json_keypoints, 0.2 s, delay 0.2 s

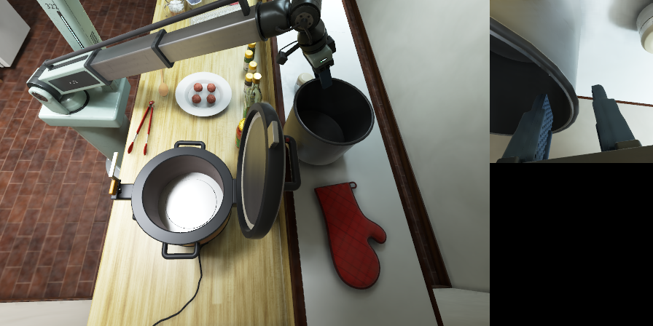R 273 1041 186, 5 53 -85, -96 -21 -19, 42. Camera 765 759 680, -39 8 -92, 2 100 8
{"arm": {"points": [266.8, 978.2, 287.5, 303.0, 1047.8, 191.6, 243.8, 1034.6, 179.6]}}

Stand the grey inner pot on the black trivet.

{"arm": {"points": [259.4, 938.4, 353.1, 320.3, 1013.5, 262.1, 211.5, 989.2, 240.1]}}
